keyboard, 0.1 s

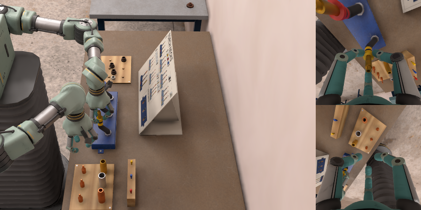R -233 1116 876, 0 100 0, -100 0 -3, 34, tips 0 -26 147, 22 13 146, -22 13 146. L -197 1231 1107, 0 100 0, 100 0 4, 21, tips 0 19 146, 16 -9 146, -16 -9 146. Base. Camera 1375, 2 72 69, 100 -3 0

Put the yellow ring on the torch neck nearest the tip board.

L> r2 z4 thumb 0 1 0 index 1 -1 0 middle -1 -1 0
